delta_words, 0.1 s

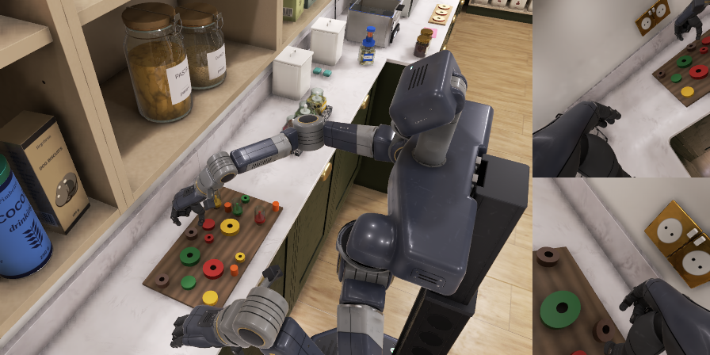R -232 971 847, 1 100 0, -100 1 1, 32, tips 15 15 124, 15 79 126, 6 44 74, -10 40 66, -21 39 59. L -103 788 385, 0 100 0, 90 0 -44, 96, tips 15 12 123, 21 -106 124, 4 -106 125, -13 -107 122, -28 -104 102. Base. Camera 1047, 0 68 73, 100 0 0

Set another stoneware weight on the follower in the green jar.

R left 1 down 2 away 1 tipaway 0 open 1t500500500i500500500m500500499r500500500l500500500 L right 1 away 1 B500500500
